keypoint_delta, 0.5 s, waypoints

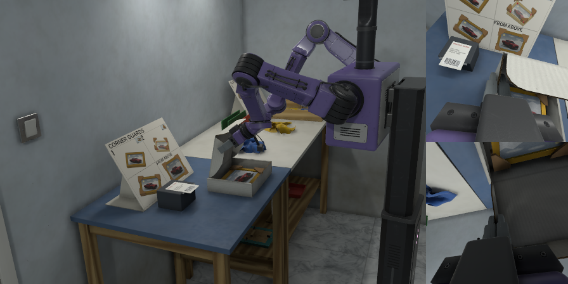R 112 558 1864, -69 66 29, -41 -2 -91, 6. L 8 562 1638, -74 60 29, 36 -1 93, 6. Base. Camera 757, -2 31 95, 100 5 0

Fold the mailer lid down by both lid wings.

R563587448466407539467405553 L574608468456388513460390525 B500500499
